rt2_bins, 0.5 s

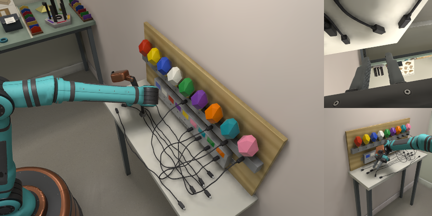R 673 295 895, -42 69 -59, -86 -52 0, 28. Camera 682 -624 1761, 13 68 -72, 98 -18 0

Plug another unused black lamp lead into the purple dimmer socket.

0 125 126 118 132 131 134 189
